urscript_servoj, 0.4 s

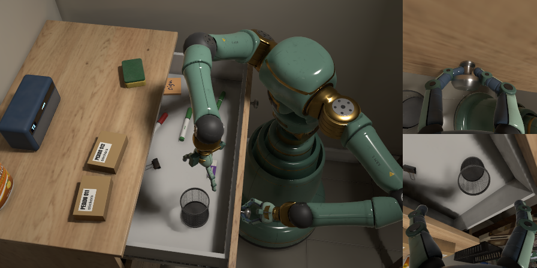R joints 136 2 -110 73 118 -79 -30, 475 63 896, 18 2 -98, -7 100 0, 83, tips 0 -57 91, 0 57 92. L joints 97 85 -108 126 117 -17 67, 396 168 746, 47 -72 -51, -65 -67 35, 11, tips 0 10 94, 0 -12 95. Torso joints 172. Camera 773 464 1800, -34 -45 -82, -80 60 0
servoj([2.3674, 0.0385, -1.9259, 1.2733, 2.0632, -1.3739, -0.5199]) # right
rq_move(0) # right
set_thumb([0.000, -0.057, 0.091]) # right
set_index([0.000, 0.057, 0.092]) # right
servoj([1.7015, 1.4777, -1.8918, 2.1976, 2.0408, -0.2986, 1.1621]) # left
rq_move(222) # left
set_thumb([0.000, 0.010, 0.094]) # left
set_index([0.000, -0.012, 0.095]) # left
set_torso([0.172])

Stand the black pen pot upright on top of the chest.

servoj([2.2176, -0.0270, -1.9825, 1.2197, 1.9447, -1.2560, -0.5035]) # right
set_index([0.000, 0.058, 0.092]) # right
servoj([1.6971, 1.4911, -1.8917, 2.2035, 2.0557, -0.3040, 1.1426]) # left
rq_move(255) # left
set_thumb([0.000, -0.006, 0.085]) # left
set_index([0.000, 0.012, 0.082]) # left
